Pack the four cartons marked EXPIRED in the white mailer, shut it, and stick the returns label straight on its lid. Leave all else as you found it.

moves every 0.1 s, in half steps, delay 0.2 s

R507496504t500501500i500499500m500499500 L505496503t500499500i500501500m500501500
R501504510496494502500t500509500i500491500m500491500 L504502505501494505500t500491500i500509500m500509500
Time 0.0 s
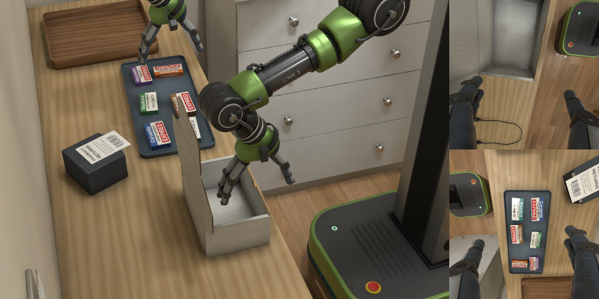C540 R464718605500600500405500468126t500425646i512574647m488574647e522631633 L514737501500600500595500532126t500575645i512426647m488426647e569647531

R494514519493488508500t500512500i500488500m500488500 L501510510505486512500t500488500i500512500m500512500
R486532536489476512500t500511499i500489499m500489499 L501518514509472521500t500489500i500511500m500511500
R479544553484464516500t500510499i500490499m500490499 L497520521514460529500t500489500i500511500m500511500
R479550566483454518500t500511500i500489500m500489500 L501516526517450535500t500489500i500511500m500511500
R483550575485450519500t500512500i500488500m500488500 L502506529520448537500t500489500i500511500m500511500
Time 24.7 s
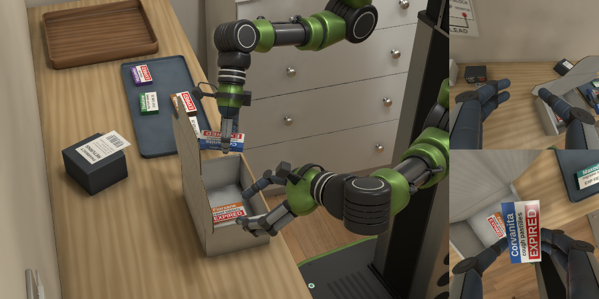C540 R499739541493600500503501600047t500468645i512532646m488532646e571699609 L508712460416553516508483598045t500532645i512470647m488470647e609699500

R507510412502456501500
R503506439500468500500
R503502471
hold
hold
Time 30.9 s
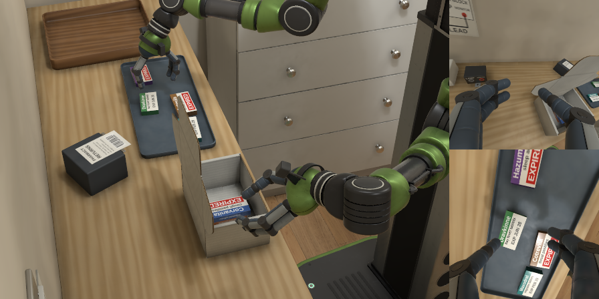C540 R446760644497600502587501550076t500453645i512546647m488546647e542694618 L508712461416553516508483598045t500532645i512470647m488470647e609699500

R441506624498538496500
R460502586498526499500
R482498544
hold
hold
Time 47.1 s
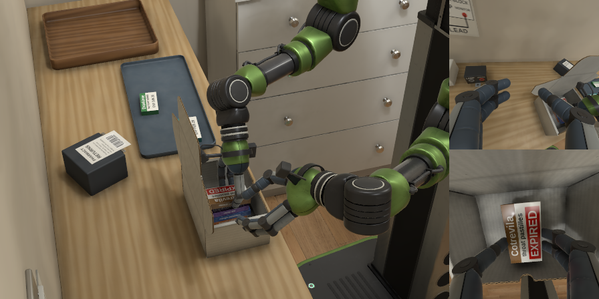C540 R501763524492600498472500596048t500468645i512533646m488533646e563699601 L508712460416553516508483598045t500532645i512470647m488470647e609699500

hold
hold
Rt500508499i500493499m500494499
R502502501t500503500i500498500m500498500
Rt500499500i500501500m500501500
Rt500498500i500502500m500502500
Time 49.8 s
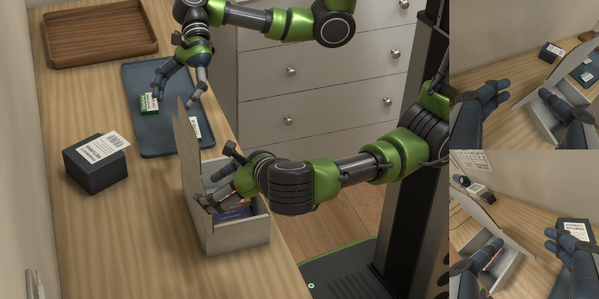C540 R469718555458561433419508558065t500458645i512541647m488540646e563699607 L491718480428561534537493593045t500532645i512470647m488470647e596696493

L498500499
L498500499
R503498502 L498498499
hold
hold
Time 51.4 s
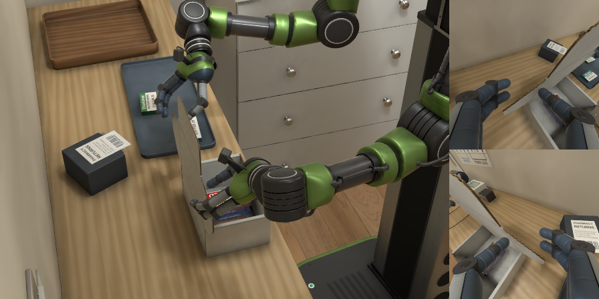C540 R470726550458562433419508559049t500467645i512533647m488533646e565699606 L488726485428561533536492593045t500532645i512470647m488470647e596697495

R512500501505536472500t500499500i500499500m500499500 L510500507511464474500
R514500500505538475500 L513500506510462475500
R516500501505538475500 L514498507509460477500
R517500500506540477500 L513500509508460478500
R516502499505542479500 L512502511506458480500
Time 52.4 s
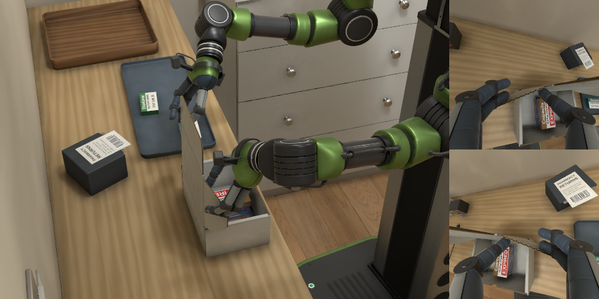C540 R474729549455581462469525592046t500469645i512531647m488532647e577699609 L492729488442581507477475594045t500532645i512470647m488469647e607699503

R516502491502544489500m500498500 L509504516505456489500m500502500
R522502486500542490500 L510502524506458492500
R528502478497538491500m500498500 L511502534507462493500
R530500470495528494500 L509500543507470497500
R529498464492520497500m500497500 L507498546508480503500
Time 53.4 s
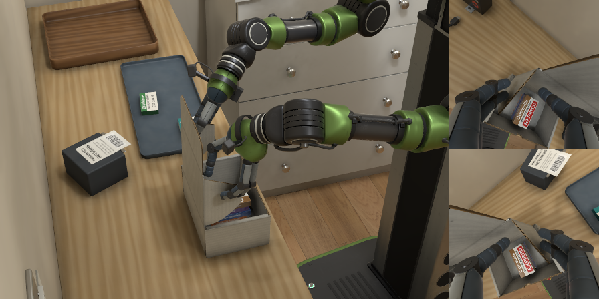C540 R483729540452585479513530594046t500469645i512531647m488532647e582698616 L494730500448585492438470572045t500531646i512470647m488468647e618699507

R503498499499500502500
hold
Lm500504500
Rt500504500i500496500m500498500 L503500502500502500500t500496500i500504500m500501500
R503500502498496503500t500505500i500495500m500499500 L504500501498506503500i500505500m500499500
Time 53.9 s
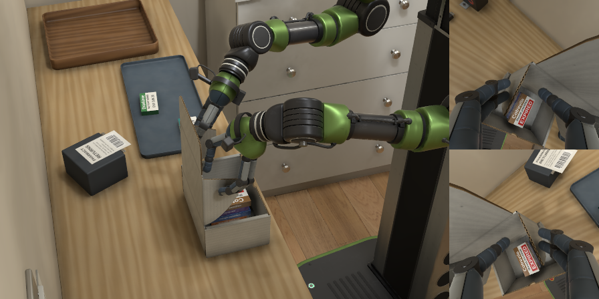C540 R483729538452585478513531594045t500469645i512531647m488530647e583698616 L494730501448585492438468572045t500531645i512470647m488469646e619699507

R504502505498492506500t500505500i500495500m500499500 L506502499498510506500t500496500i500505500
R505502506499490509500t500505500i500495500m500499500 L507502497497514508500t500496500i500505500
R505502506499488509500t500505500i500495500 L509504497496516509500t500496500i500505500
R505502506499488509500t500505500i500495500 L509504497496516509500t500496500i500505500m500500501
R505502506499488509500t500505500i500495500 L508504496496514509500t500496500i500505500m500500501
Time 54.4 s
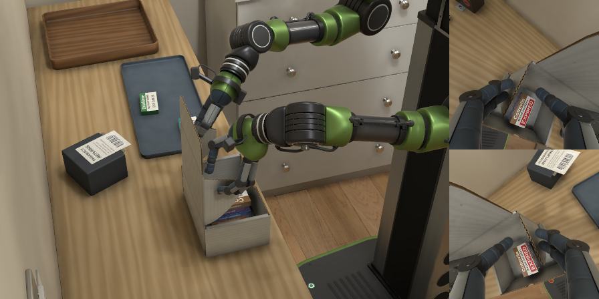C540 R484729539450583475507532594035t500475645i512524647m488531647e585697617 L494730501444583495444468576037t500526645i512476647m488467646e620699507

R505504506499488509500t500505500i500495500 L507502497497514508500t500496500i500499500m500501500
R505504506499488509500t500505500i500499500 L507502497497514508500t500496501i500499500m500500499
Rt500505500i500501500 L506502499498510506500t500496501
R503500502499496504500t500505500i500501500 Lt500495500
Rt500505500 Lt500494500
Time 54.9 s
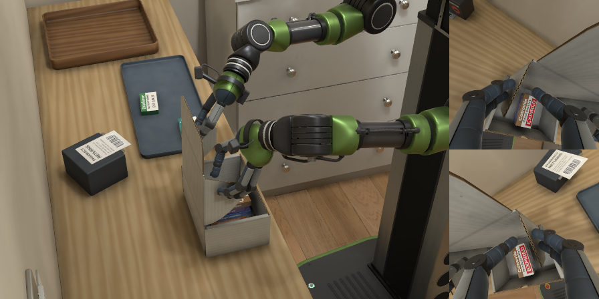C540 R484730540447579470496533594026t500483645i512521647m488530647e587697618 L496731500439579499455467583031t500520646i512477647m488467647e621699508

Rt500505500 Lt500494500
Rt500505500 Lt500495500
Rt500505500 Lt500494500
Rt500505500 Lt500494500
Rt500502499i500497499m500497500 L503498502t500494500
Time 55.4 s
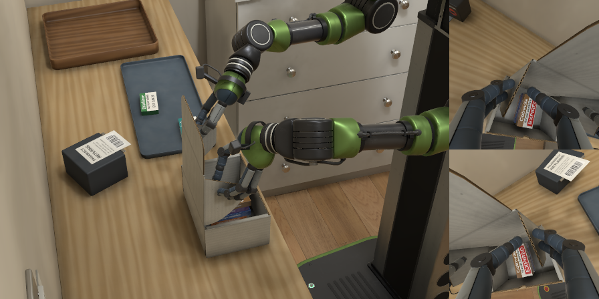C540 R484730540446579469495533594019t500490645i512522647m488530647e588697618 L496731500438579499456466583023t500512646i512477647m488467646e621699508

R503500499t500506496i500492497m500492498 Lt500497498i500504499m500503500
Rt500511493i500487496m500487497 Lt500492495i500509497m500509499
Rt500514492i500485495m500485496 L503498502t500487491i500515495m500514497
Rt500510494i500489496 Lt500487492i500514495m500513497
Rt500509496i500488496m500490498 Lt500490495i500513496m500511498
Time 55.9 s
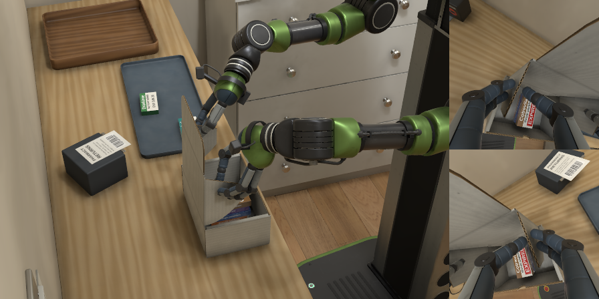C540 R484730540446579469495533594001t500501641i512515645m488522645e588697618 L496731500438579499456466583005t500500641i512482645m488474645e622699508

Lt500492497
R510502500498504499500 L507502507502494501500
R522508500494514498500t500510495i500488496m500490497 L516510516506478502500t500491496i500513496m500509498
R535518502491516503500i500487496 L527518521506474509500t500491495
R546526507486512513500 L538524522505482518500i500514496
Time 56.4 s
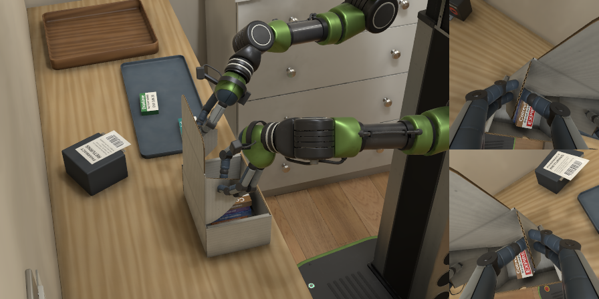C540 R485731540446579470498534594000t500501641i512515645m488522645e589696619 L497732501438579497453466581000t500497641i512484645m488476645e624698508

R549532510485504521500 L545530519500494524500t500490495m500510497
R548538511486500524500 L546538515499500526500
R543544512489496524500 L541542511498504528500t500490494
R539548514491492523500 L537546506496508527500
R532548517495488525500t500512493 L532548503490512525500
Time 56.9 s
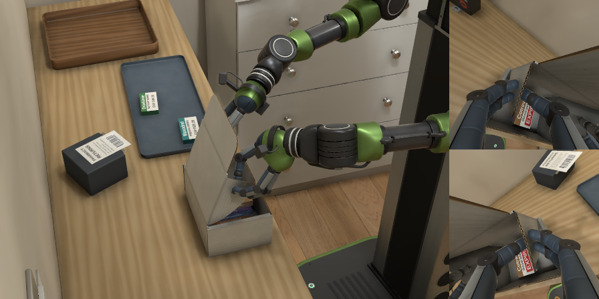C540 R495737542434567465496543590000t500500642i512514645m488520645e597692629 L505737505426567493454457578000t500498642i512484645m488478645e638696511

R526548515499484526500 L529548500487514523500
R518538512501486523500 L520538499488514518500
R510524507 L512524501
L504512501497504505500t500489493i500512496m500507498
hold
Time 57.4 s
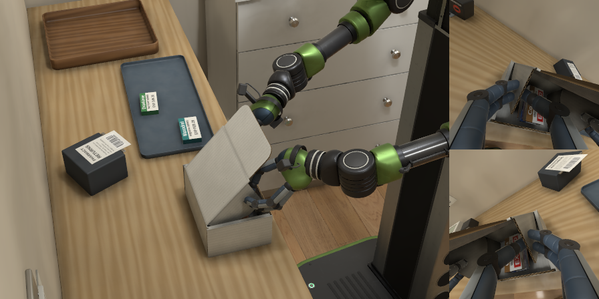C540 R500745545427555459481542589000t500500642i512513645m488520645e602690630 L511745505416555495467457584000t500498642i512485645m488478645e642694513

hold
hold
R499504502t500506497i500495499m500496499
Rt500501500i500499500m500499500
Rt500499500i500501500m500501500
Rt500497500i500503500m500503500
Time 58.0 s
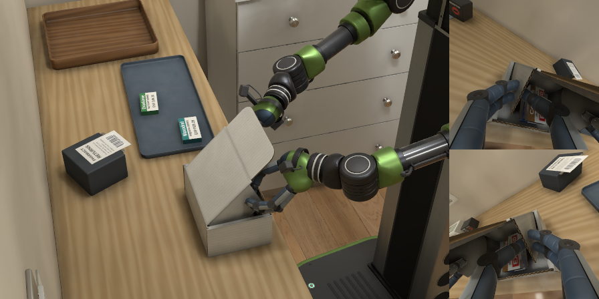C540 R500745545427554459480542589000t500500643i512514645m488521646e602690630 L511746505416554495468458585000t500498642i512485645m488478645e642694513

Rt500496500i500504500m500504500
R501500503t500486501i500509500m500509500
R514490515t500478502i500516501m500515500
R531480526t500480502i500512501m500516500
R548468521505494503500t500487501i500505501m500510500 Lt500488492
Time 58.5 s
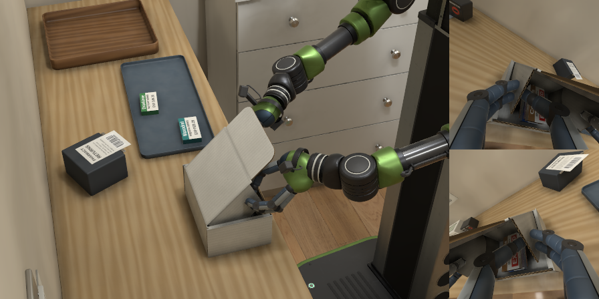C540 R500745546427555458481542589024t500486644i512524646m488531646e603690630 L511746505416554495468458585000t500498642i512485645m488478645e642694513

R560464505513486506500t500494501i500498501m500500501
R556470471525474510500m500494501
R547480442536466515500i500498500m500491500
R534488429544460518500t500499500m500491500
R529490430544460521500m500493500
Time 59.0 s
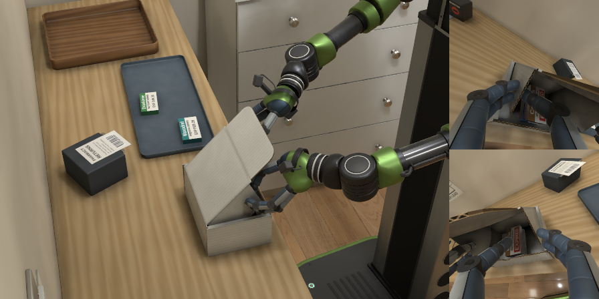C540 R511740546429556457470532590042t500473646i512527647m488536647e604686640 L511746505416554495468458585000t500498642i512485645m488478645e642694513

R523494443547462523500
R522494454548464526500
R520492470548468528500m500499500 Li500510497
R522488481549470531500
R527482492549472534500
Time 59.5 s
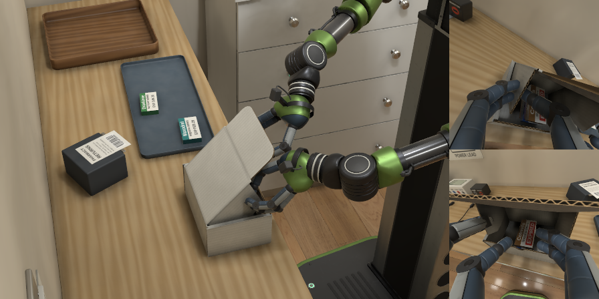C540 R517738532432559456442494582038t500472645i512527647m488528647e591690641 L511746505416554495468458585000t500498642i512485645m488478645e642694513

R532476500549474534500
R535468505548476536500
R536462511548476536500
R533456513547476537500
R524452514547476537500
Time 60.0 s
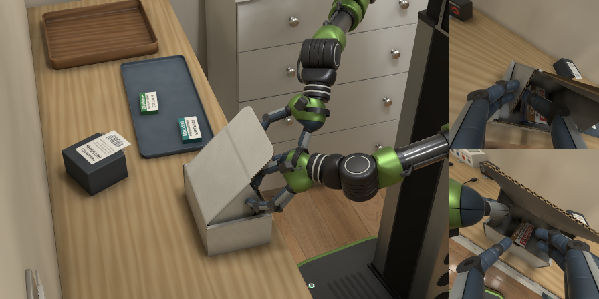C540 R524733531426556463435452558038t500472645i512527647m488527647e581691643 L511746505416554495468458585000t500498642i512485645m488478645e642694513

R514450515546476539500
R501450516546476539500
R487452515547478537500
R475454515547478537500
R467454513550480537500
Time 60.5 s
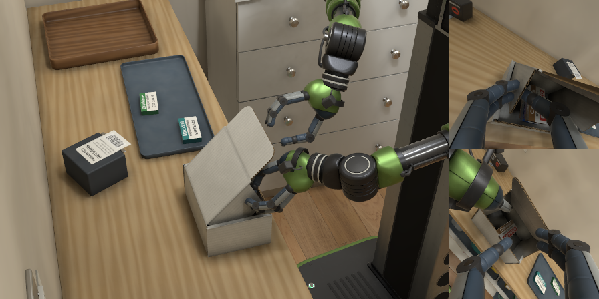C540 R527721535417544466448417520038t500472645i512527647m488527647e573692642 L511746505416554495468458585000t500498642i512485645m488478645e642694513

R463458511547482535500
R473470508533488525500
R485486504 Lt500487491
hold
hold
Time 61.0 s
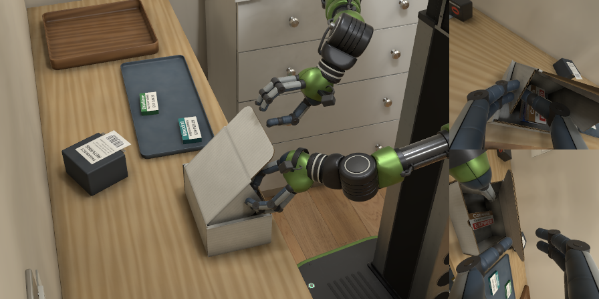C540 R520714537412535467467406489038t500472645i512527647m488527647e572694637 L511746505416554495468458585000t500498642i512485645m488478645e642694513

hold
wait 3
R498500499
hold
hold
hold
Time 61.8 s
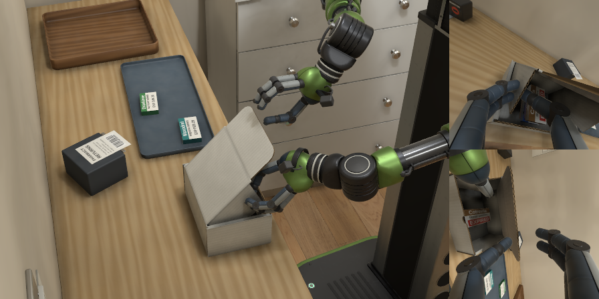C540 R520714537412534468468406488038t500472645i512527647m488527647e572694637 L511746505416554495468458585000t500498641i512485645m488477645e642694513

R489514498t500504500i500496500m500496500
R478528497t500505500i500495500m500495500
R471536497t500505500i500495500m500495500
R471536497t500505500i500495500m500495500
R481526496t500505500i500495500m500495500
Rt500505500i500495500m500495500
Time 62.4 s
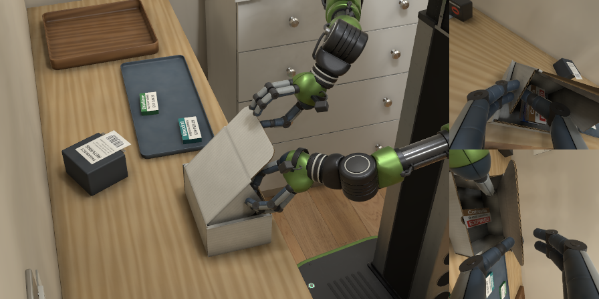C540 R515719536412534468468406488027t500478645i512521647m488522647e574694636 L511746505416554495468458585000t500498641i512485645m488477645e642694513

Rt500505500i500495500m500495500
Rt500505500i500495500m500495500
Rt500505500i500495500m500495500
Rt500505500i500495500m500495500
Rt500505500i500495500m500495500
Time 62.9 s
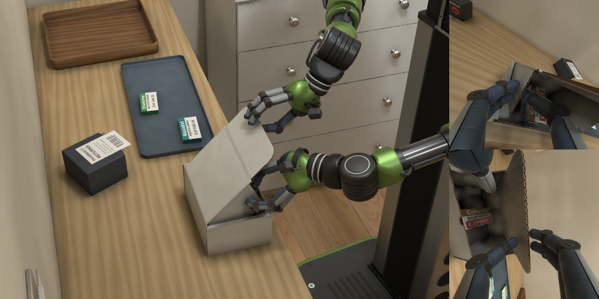C540 R514721536412534468468406488013t500485645i512515647m488515647e575694635 L511746505416554495468458585000t500498641i512485645m488477645e642694513

Rt500505500i500495500m500495500
Rt500505500i500495500m500495500
Rt500500499i500497500m500495500
Rt500502499i500498499m500499499
Rt500509496i500493497m500495497 Lt500489494i500507499m500505499
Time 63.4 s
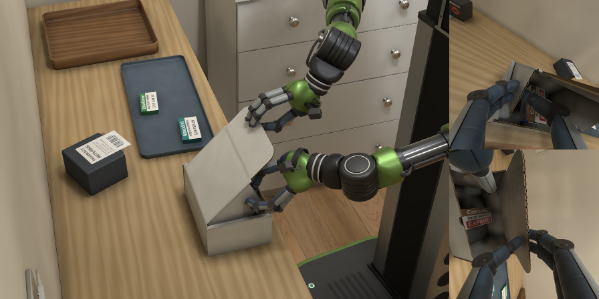C540 R514721536412534468468406488002t500490646i512509648m488508647e575694636 L511746505416554495468458585000t500498641i512485645m488477645e642694513

Rt500516492i500488494m500490495 L498502499t500496498i500502500m500502500
Rt500520490i500485493m500486494 L499502497t500501500i500499500m500499500
Ri500485493 Lt500502500i500498500m500498500
Rt500517491 Lt500503500i500497500m500497500
Rm500487494 Lt500504500i500496500m500496500
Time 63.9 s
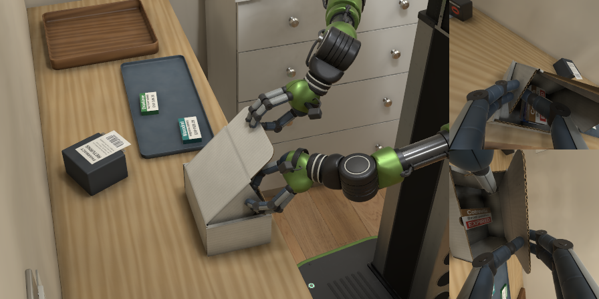C540 R514721536412534468468406488000t500493644i512508647m488507646e575694635 L511746505416554495468458585003t500500642i512484645m488475646e642694514

L504498501t500517502i500494500m500494500
L521490498t500517503i500495501m500494501
L541480494498502499500t500514503i500499501m500495501
L558464489495502494500i500502501m500499501
R502500501 L567454483489504488500t500504501m500503500
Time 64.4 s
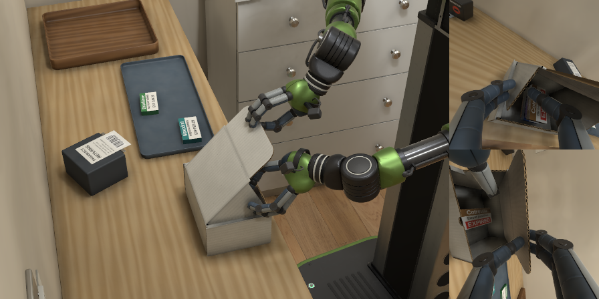C540 R514721536412534468468406488000t500493644i512508647m488507646e575694635 L515744504416555496468458585029t500518645i512478646m488467647e644694515

L562444467480508476500m500506500
L550434452472512464500m500507500
L527416443467514456500m500508500
L506402446470514452500m500507500
L461416468477514455500m500506500
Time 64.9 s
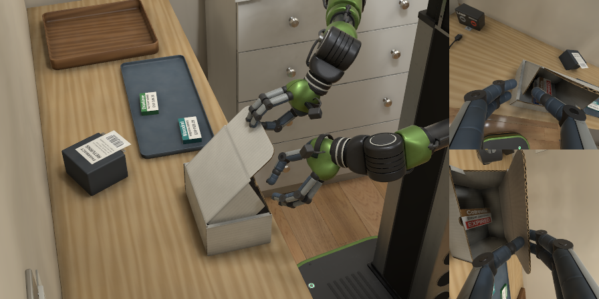C540 R514721536412534468468406488000t500493644i512508647m488507646e575694635 L526730496430571491469481593026t500521646i512480647m488476647e649691523

L420444496486516461500m500503500
L393486528492518470500
Rt500516492i500484492 L386518550495518475500
L391544563497518476500
L396556569496520478500
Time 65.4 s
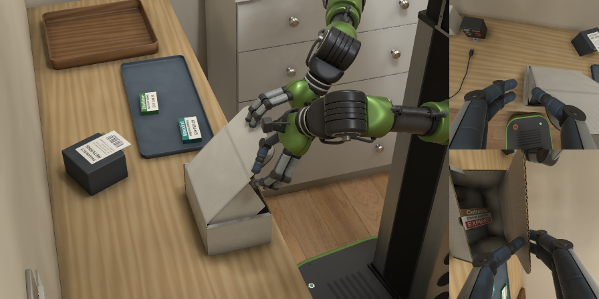C540 R514721536412534468468406488000t500493644i512508647m488507646e575694636 L511723497447585491477496597024t500521646i512480647m488480647e624698509

L402564571494520477500
L405568571493520475500
L405572568491516477500
L405572563491516477500
L411574558492512480500
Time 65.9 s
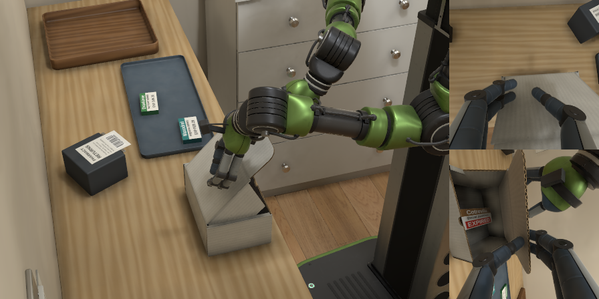C540 R514721536412534468468406488000t500493644i512508646m488507646e575694636 L488738512463593493491504599024t500521646i512480647m488480647e596697505

R502502501499500502500 L425572548493510483500
R506510502495500514500 L459564535495506489500
R512520504491500528500 L490552518
R518528505488500538500 L507532507
R519532504486500541500m500486493 L509514501
